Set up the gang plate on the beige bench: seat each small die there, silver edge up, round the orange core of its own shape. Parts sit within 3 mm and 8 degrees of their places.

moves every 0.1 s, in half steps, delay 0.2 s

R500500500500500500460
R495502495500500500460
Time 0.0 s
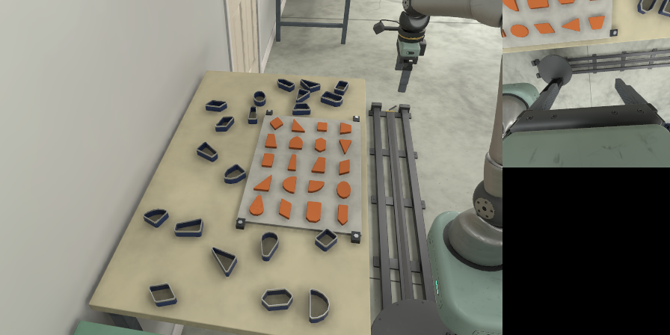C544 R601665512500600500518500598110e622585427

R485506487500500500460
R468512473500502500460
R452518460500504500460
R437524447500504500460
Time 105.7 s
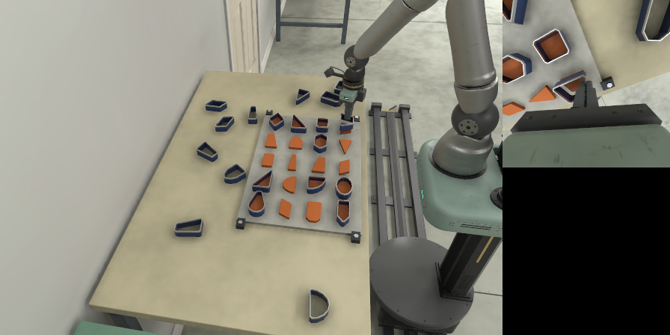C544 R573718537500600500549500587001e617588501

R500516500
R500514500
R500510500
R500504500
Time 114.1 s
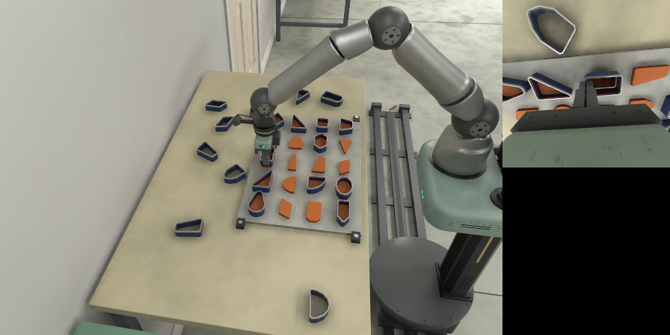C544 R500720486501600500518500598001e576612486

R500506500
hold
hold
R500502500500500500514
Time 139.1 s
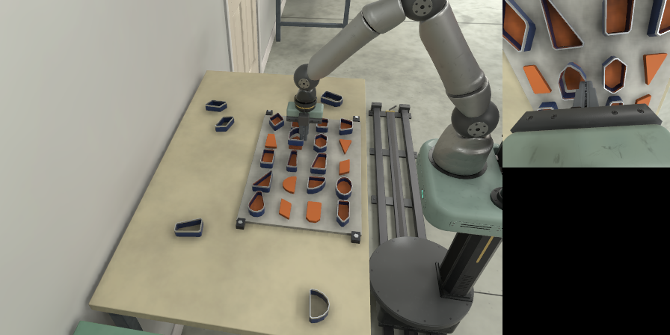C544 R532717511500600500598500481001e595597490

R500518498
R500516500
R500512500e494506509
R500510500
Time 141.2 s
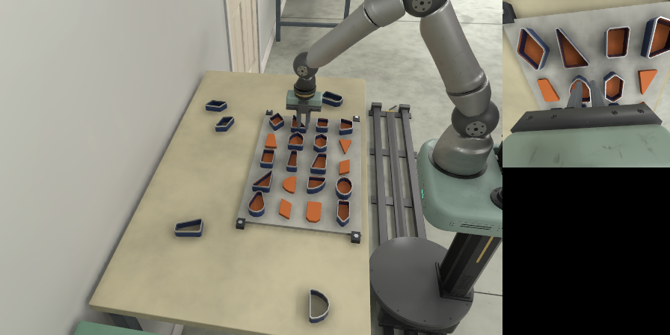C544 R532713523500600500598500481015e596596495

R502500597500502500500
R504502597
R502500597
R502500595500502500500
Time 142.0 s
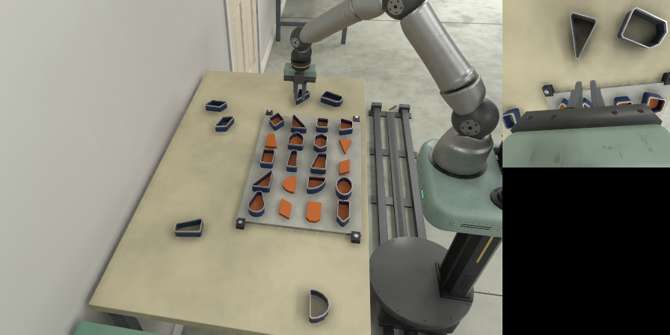C544 R533713569500600499598500479015e591608517

R501508571
R499514549
R500518531
R500514512
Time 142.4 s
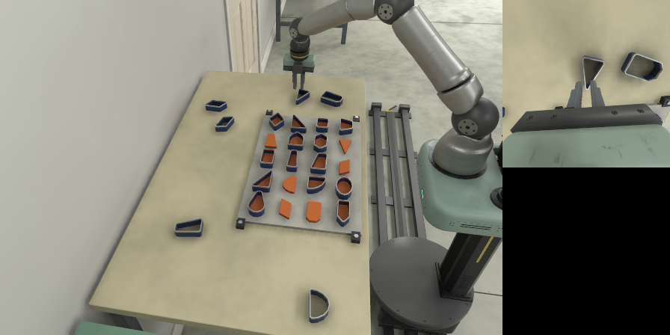C544 R534714583500600500598500478015e591614525

R501510504
R500506500
hold
hold
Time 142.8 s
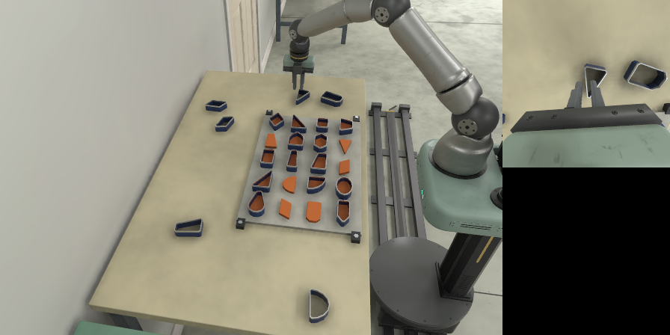C544 R534717586500600500598500478015e589618528

hold
R500518500
R500538500
R500538500
R500524500
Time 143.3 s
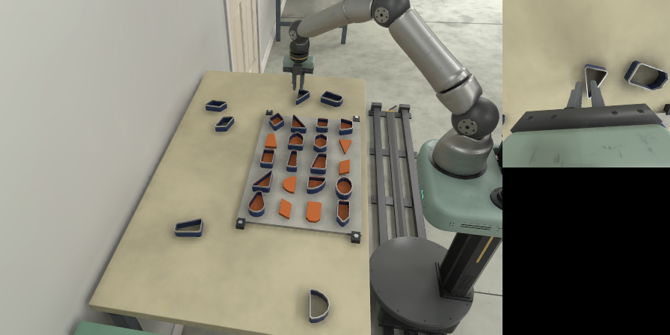C544 R534720586500600500598500478015e589619529

R500512500
hold
hold
R500500500500500500485
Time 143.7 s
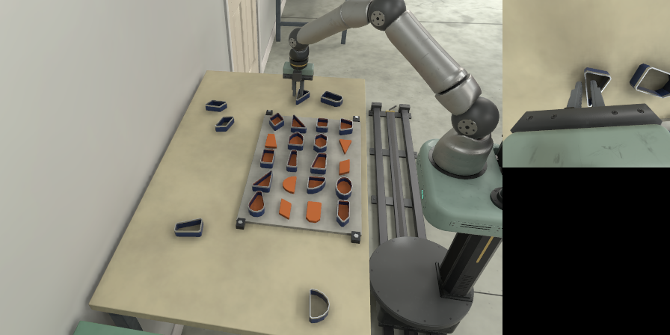C544 R534725586500600500598500478015e588621529

hold
hold
hold
R500496500
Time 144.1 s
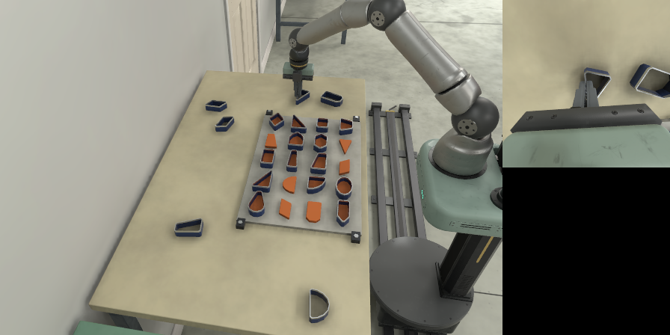C544 R534725586500600500598500478001e588621529

R500482500
R502466498
R506454487500498500500
R509450474
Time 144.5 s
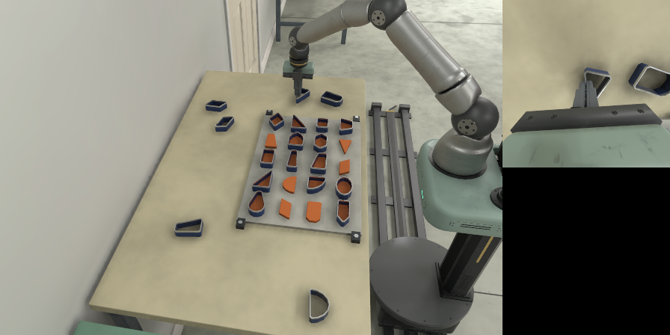C544 R534721586500600500598500478001e589619528

R517456452500494500500
R526470432500490500500
R532484414500490500500
R534494404500490500500
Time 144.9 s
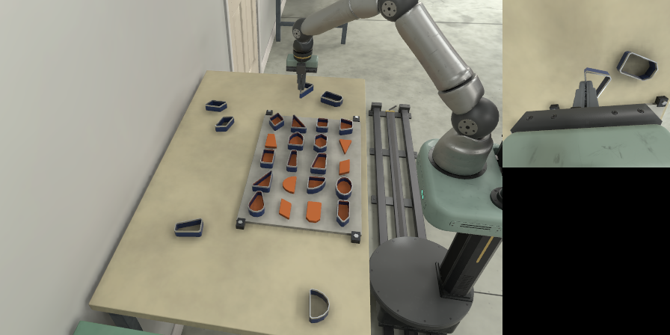C544 R538712576500600500599500483001e594608521

R536498399498488500500
R538500401498488498500
R538500401500488498500
R538498399500488500500
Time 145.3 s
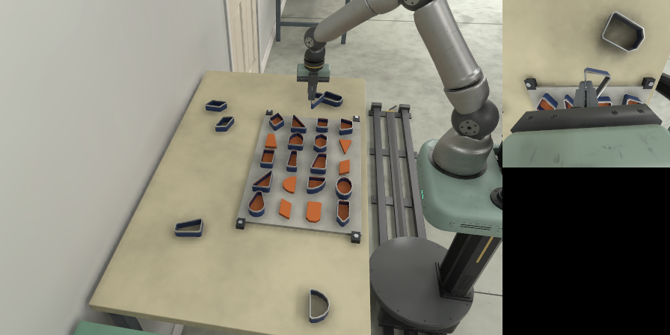C544 R545711557499600500600501490001e600600512

R538498401500488500500
R538500401500488498500
R536500399498488498500
R536500403498488500500
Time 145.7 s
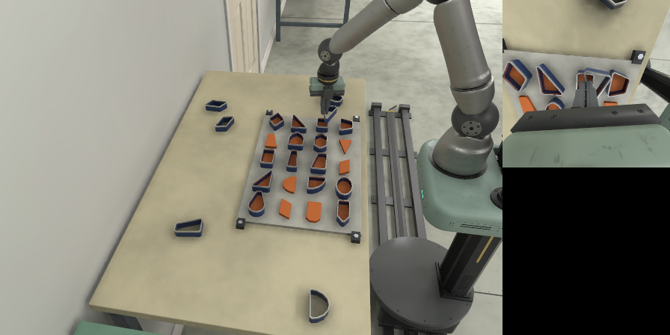C544 R554711532500600501600500501001e610590498

R534508414500488500500
R527516428500490498500
R516522448498494498500
R512524469
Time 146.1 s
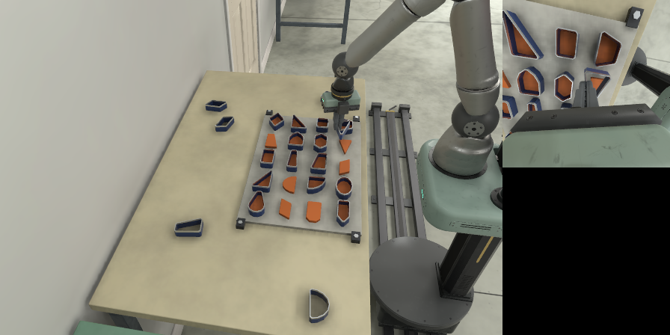C544 R561713513500600500600500509001e617586490

R505518485500498500500
R501510496
R500506500
hold
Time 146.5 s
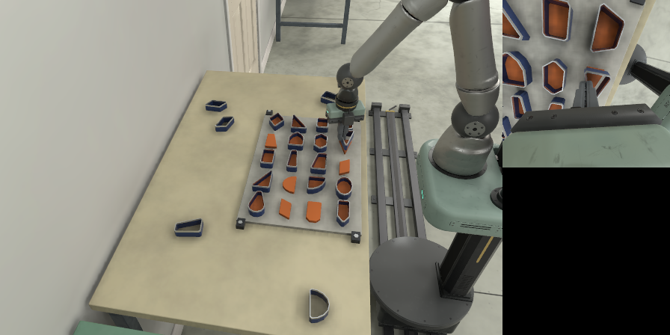C544 R563717508500600500599500511001e615587489

hold
R500498500
R500500500
R500506500
R500514500
R500518500
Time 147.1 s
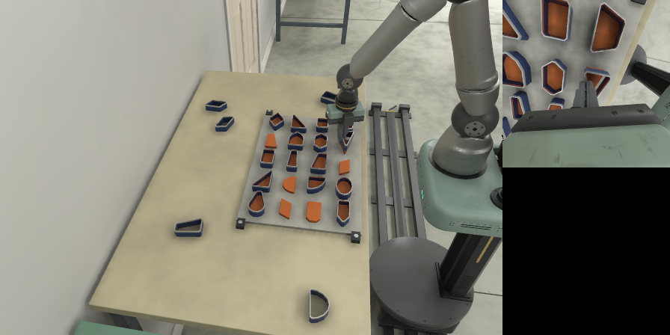C544 R563717508500600500599500511001e615587490

R500516500
R500512500
R500510500
R500506500
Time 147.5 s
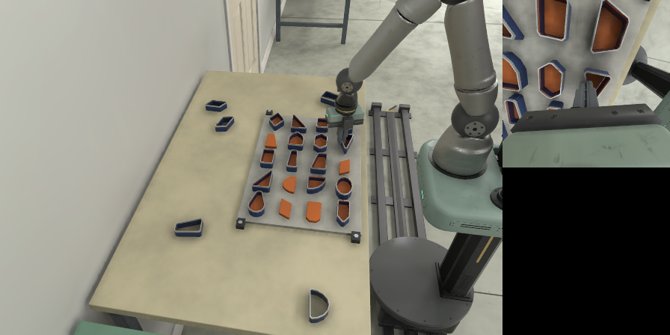C544 R563721508500600500599500511001e611588491

hold
hold
R500500500500502500514
hold
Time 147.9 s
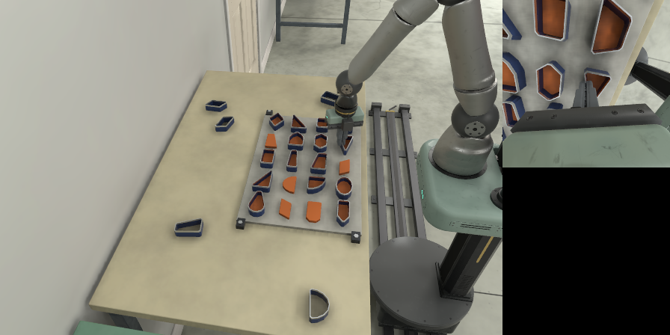C544 R563722508500600500599500511001e611589491

R500500500500500500500
hold
R500490500
R500470500
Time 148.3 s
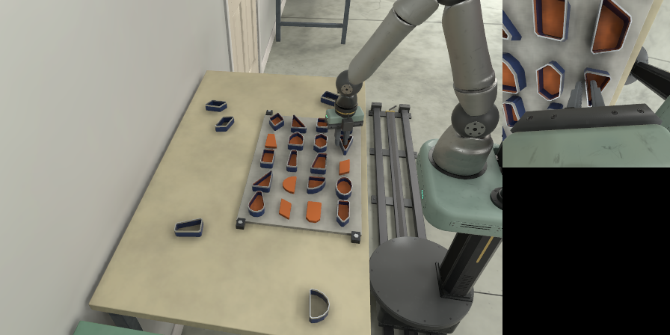C544 R563722508500600500599500511015e611589491

R501458506500498500500
R499460518500494500500
R499472537500486500500
R501488557500478500500
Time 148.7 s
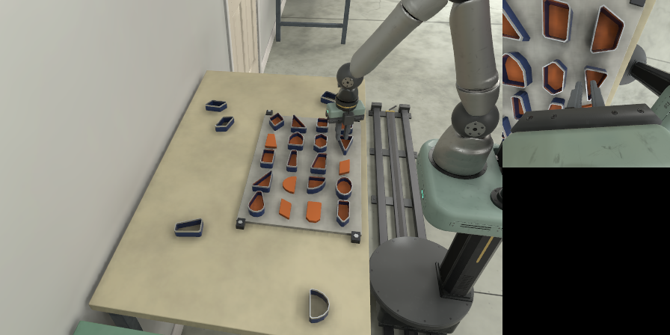C544 R563714510500600500599500513015e617586489

R500498575500472500500
R499500590500466498500e489512547
R498500596500464500500
R500502598500464500500
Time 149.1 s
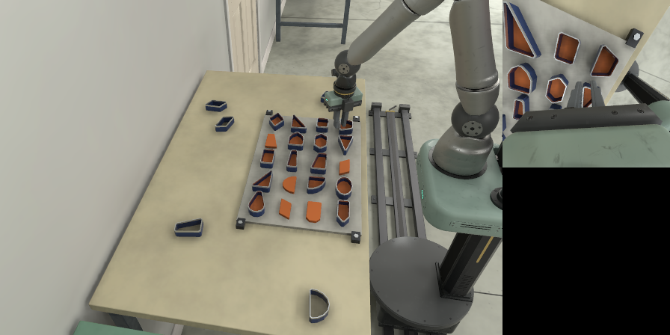C544 R563713526500600500594500533015e616588496

R500500596500464500500
R499500598500464500500
R500500598502464500500
R500500596502464500500
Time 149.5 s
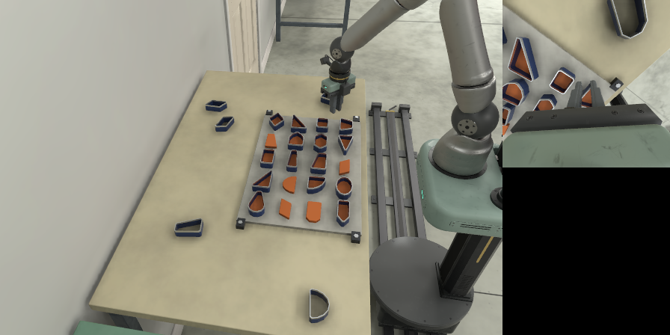C544 R563713548500600499582500558015e614592508

R499502590500466500500
R499506578500470500500
R499512559502476502500
R499516539502484502500
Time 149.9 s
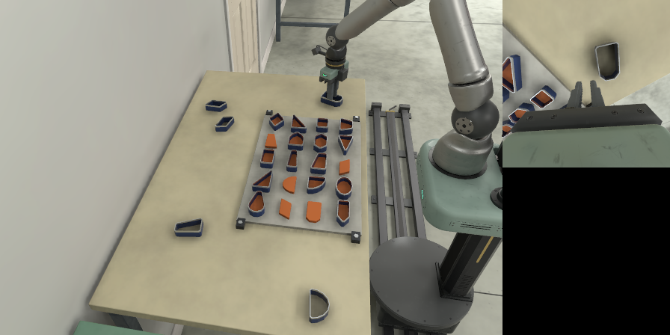C544 R562713568500600499564500577015e612597519

R500516522500492500500
R500514508
hold
hold
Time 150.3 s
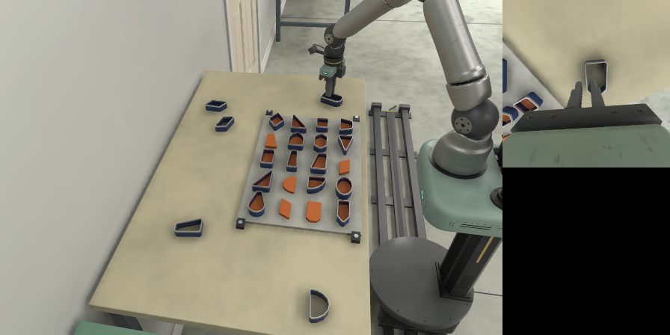C544 R562717573500600500558500582015e611600524

hold
R500522500
R500540500
R500538500
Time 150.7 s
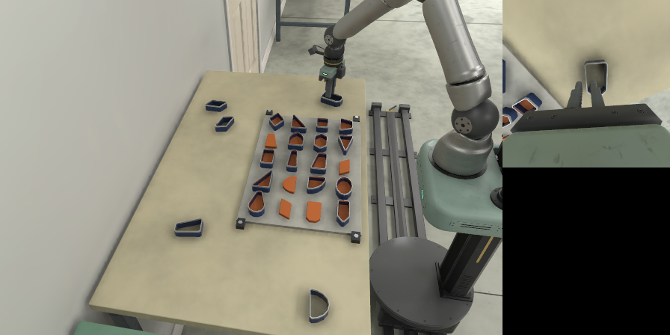C544 R562719573500600500558500581015e610601524

R500524498
R500512500
hold
hold
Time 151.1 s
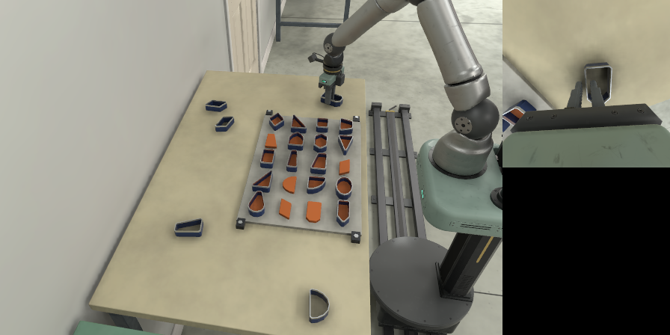C544 R562725573500600500558500581015e608603527

R500500500500500500485
hold
hold
hold
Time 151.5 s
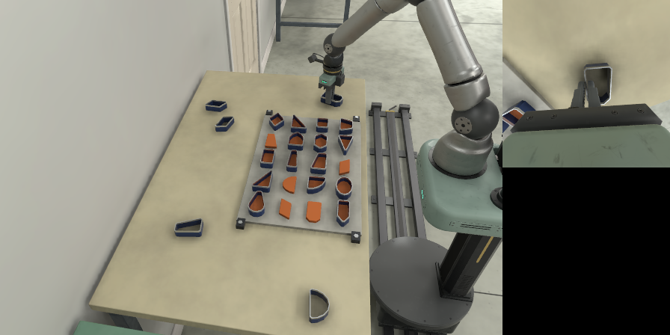C544 R562725573500600500558500581001e608603527

R500496500
R500482500
R500464498
R495452487500504500500
R493450473500508500500
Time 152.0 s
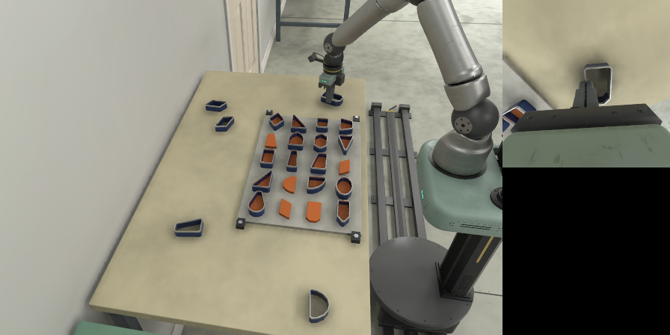C544 R562722573500600500558500581001e609602525

R486458450500512500500
R480470430500516500500
R475484411500520500500
R473494403500524500500
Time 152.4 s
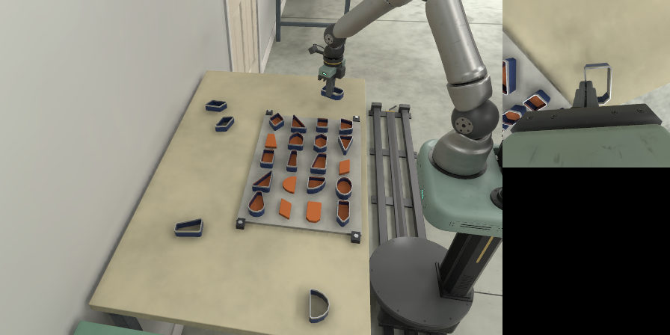C544 R560712565500600500564500577001e611596516

R472500399500524500500
R472500397500524500500
R472500399500524500500
R472500399500524500500
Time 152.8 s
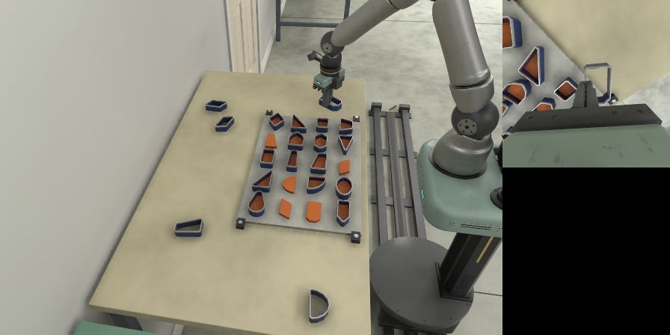C544 R554711543500600500576500564001e610592504

R473500401498524498500
R472498399498524500500e494494469
R472500399500524500500
R473500401500526500500
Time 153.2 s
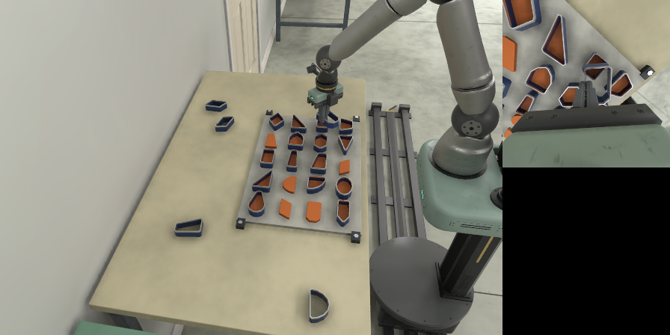C544 R548711521500600500587500549001e609590495

R472500399500526500500
R473498401500524500500
R473498401500524500500
R473500401498524500500
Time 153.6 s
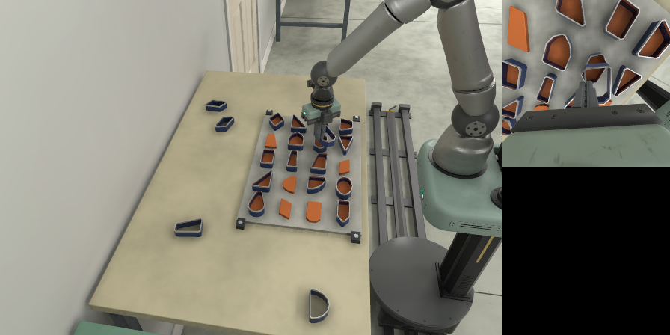C544 R543711501500600500594500534001e607590489

R474500399498524500500
R474500399500524500500
R474500399500524500500
R475500401500524500500
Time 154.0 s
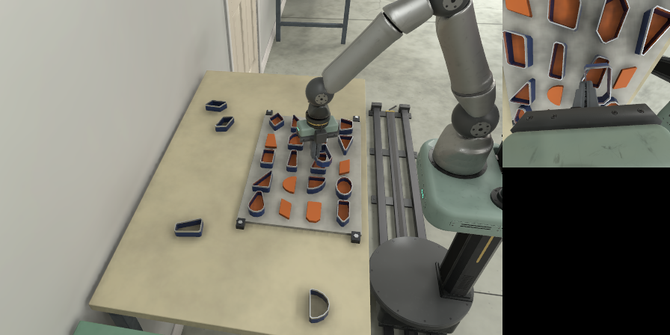C544 R537711476500600500599500513001e602591478

R475500401500526500500
R475500403500524500500
R479508414498520502500
R484516428498518502500
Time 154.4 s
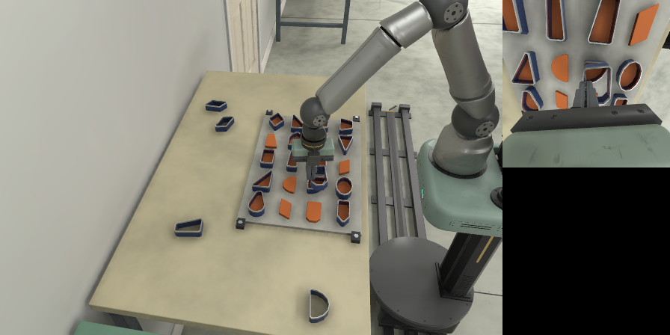C544 R532711457501600500600499497001e598594471

R488522449500512500500
R492524469500508500500e479518488
R495518487
R500510498
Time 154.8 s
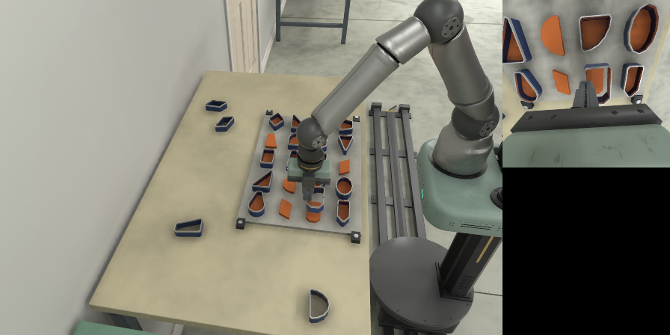C544 R528715440500600500599500483001e593599462

R500504500
hold
hold
hold
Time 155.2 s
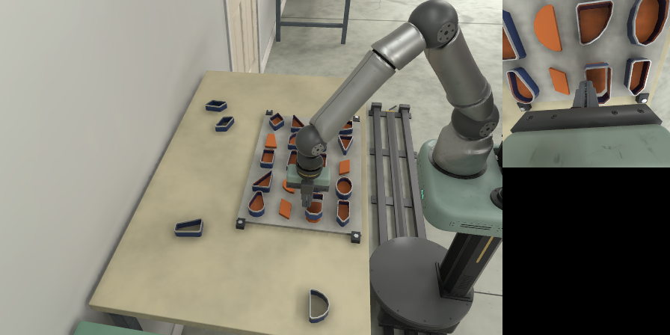C544 R527717439500600500598500482001e592599462

R500506500
R500514500
R500518500
R500516500
R500514500
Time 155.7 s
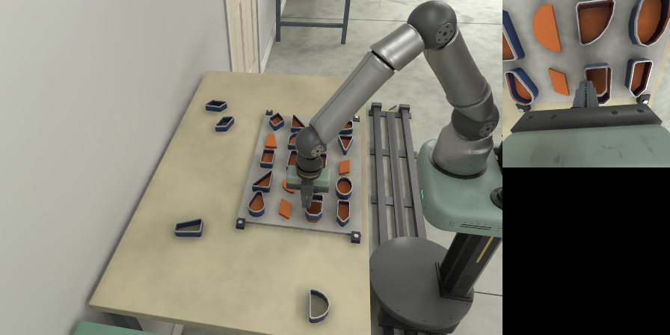C544 R527719439500600500598500482001e590600461

R500510500
R500506500
hold
hold
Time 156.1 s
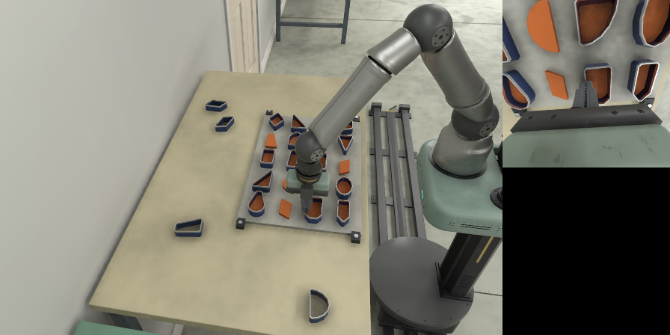C544 R527722439500600500598500482001e589601461

R500502500500500500514
hold
hold
hold
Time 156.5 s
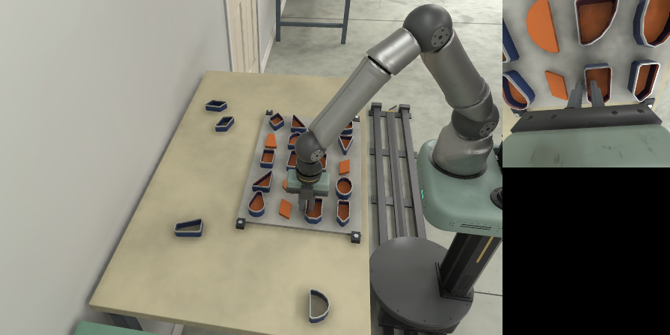C544 R527722439500600500598500482015e589601461

R500488500
R500468500
R501456494
R498460480
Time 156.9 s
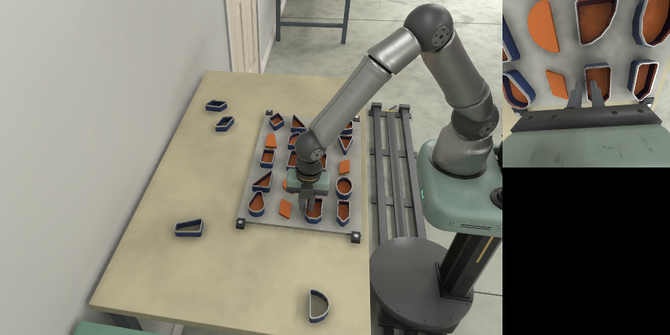C544 R527719439500600500598500482015e591600462

R496472458500498500500
R496488436
R496498415500498500500
R493500401500496500500
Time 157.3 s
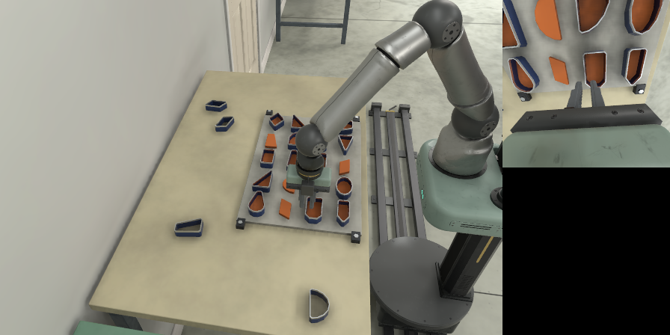C544 R527713430500600500598500483015e593599459

R492500394500496500500
R493502391500496500500
R494502393500496500500
R492500394500496500500
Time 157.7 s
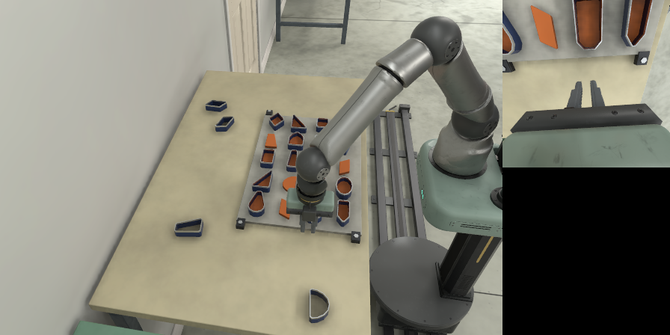C544 R525713407500600500599500485015e590605447

R491500392500496500500
R493500391500496500500e482548448
R493502400
R494506416498498500500
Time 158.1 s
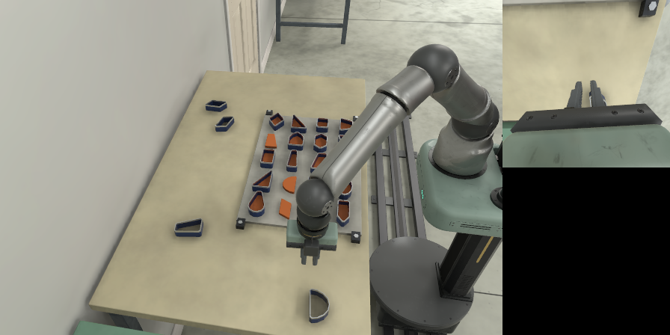C544 R524713383500600501599500488015e586615435

R495512434
R498516456498498500500
R497518476
R500514490
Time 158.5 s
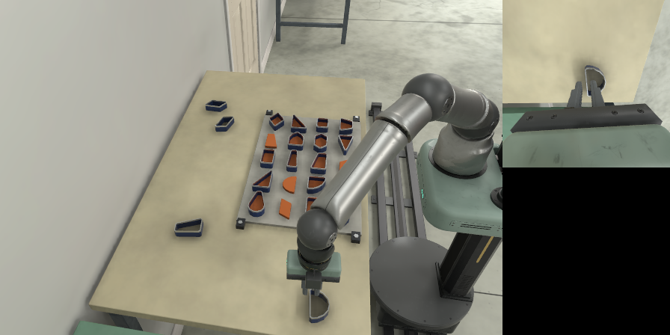C544 R523715368501600500599500490015e584625427

R500508498
hold
hold
hold
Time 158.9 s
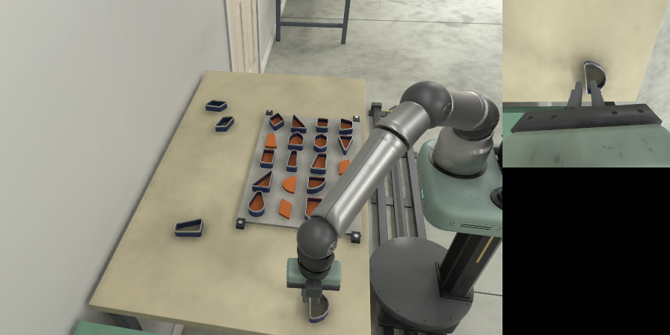C544 R523717367500600500599500490015e584626426

R500518500
R500538500
R500538500
R500524500
R500512502
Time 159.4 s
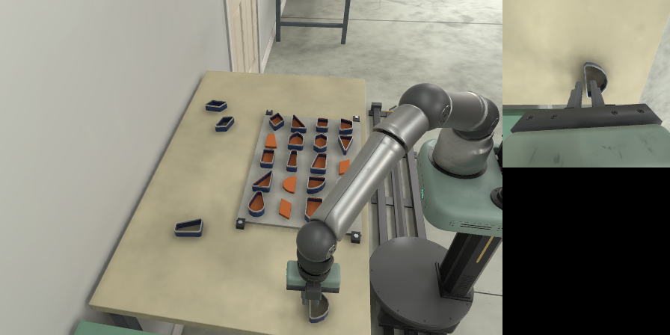C544 R523721367500600500599500490015e583628425

hold
hold
R500500500500500500485
hold
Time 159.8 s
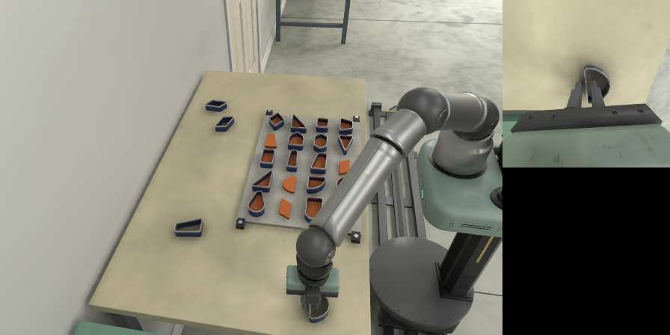C544 R523725367500600500599500490015e582629425

hold
hold
R500496498
R500482498
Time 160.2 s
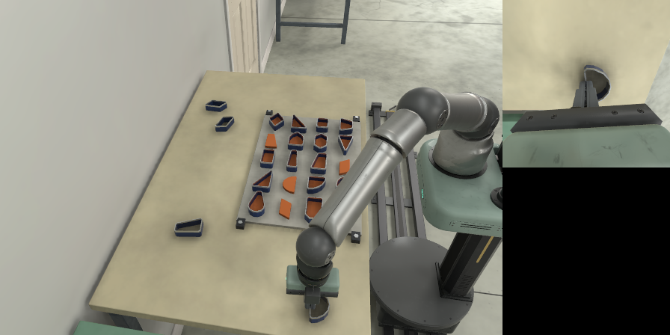C544 R523725367500600500599500490001e582629425

R500466500500498500500
R500454508500492500500
R497448515500484500500
R497456525500474500500
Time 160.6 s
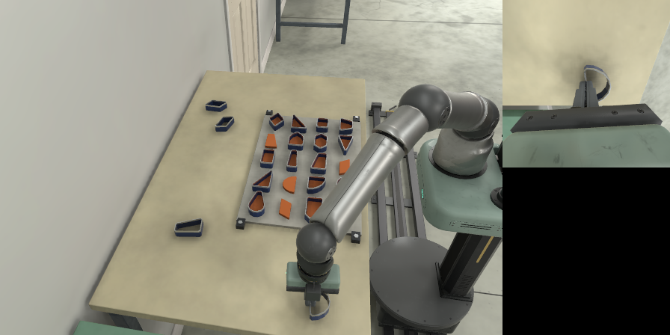C544 R523718368500600500600500493001e583626426

R496468533502466500500
R495484536500464500500
R497496535500462500500
R497498537500462500500
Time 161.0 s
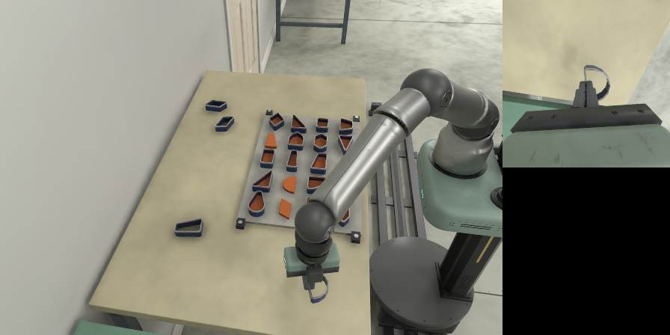C544 R522711374500600500599500516001e584620432

R499498535500462500500
R499500535500462500500
R499500537500462500500
R499500537502464498500
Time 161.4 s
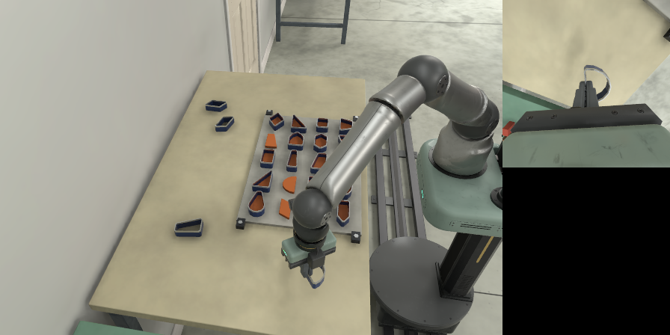C544 R521711381500600500591500541001e583617436

R499500537502464500500e492488534
R499500537500462500500e493488536
R501498538500462500500
R501500538500462500500
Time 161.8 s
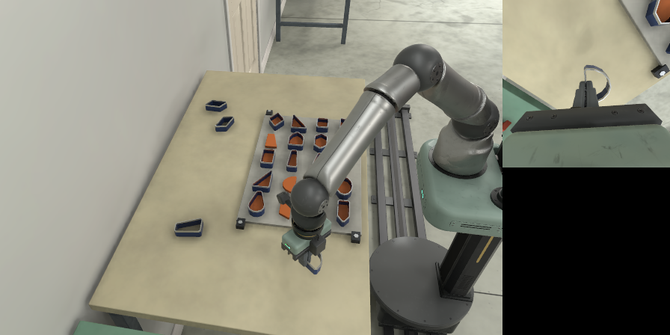C544 R521711390500600500573500568001e582614445

R501498536500462500500
R501500538500464498500
R503500538500464498500
R502498540500462500500
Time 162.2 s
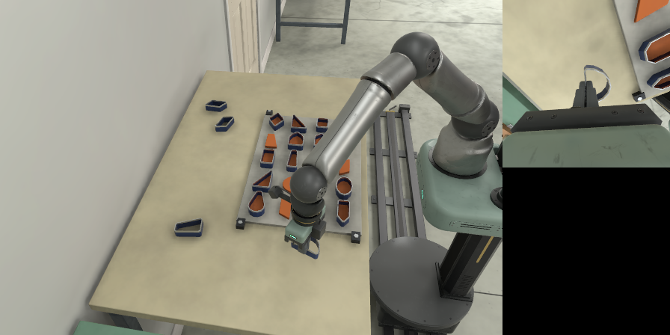C544 R521711399500600500550500586001e582611452

R502498540500462500500
R502500540502462500500
R502500540500462500500
R504500542500462500500
